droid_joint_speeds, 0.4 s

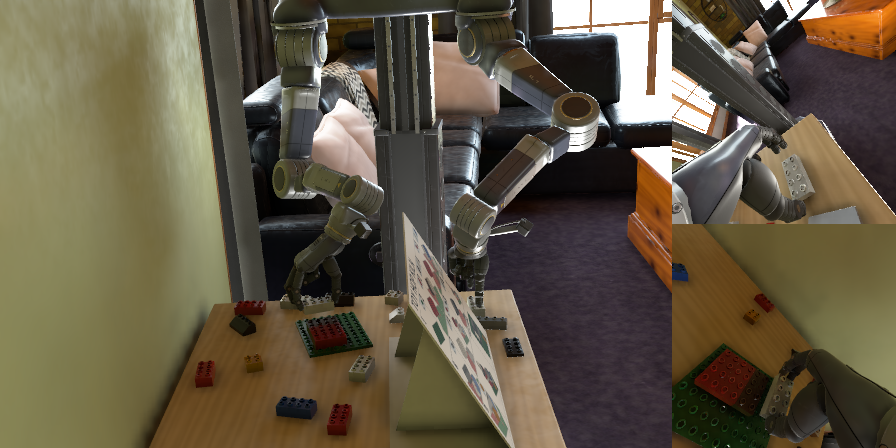R joints 3 18 -45 79 -24 -101 102, 444 -125 62, 0 0 -100, 43 -90 0, 57, tips 16 11 125, 24 83 125, 7 84 125, -10 42 56, -22 42 51. L joints 39 60 -110 69 94 -89 -137, 350 195 46, -1 -1 -100, 99 16 -1, 76, tips 15 -1 124, 24 -92 125, 7 -92 125, -10 -40 66, -22 -39 60. Torso joints 649. Base. Camera 2009 310 777, -92 -22 -32, -21 97 -8

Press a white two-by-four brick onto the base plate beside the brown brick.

[-0.02, 0.00, 0.00, -0.04, 0.00, 0.01, 0.06, 0.56, 0.000, 0.000, 0.000, 0.000, 0.000, 0.000, 0.000, 0.000, 0.000, 0.000, 0.000, 0.000, 0.000, 0.000, 0.000, 0.00, 0.00, 0.00, 0.00, 0.00, 0.00, 0.00, 0.21, 0.000, 0.000, 0.000, 0.000, 0.000, 0.000, 0.000, 0.000, 0.000, 0.000, 0.000, 0.000, 0.000, 0.000, 0.000, 0.000, 0.000, 0.000, 0.000]
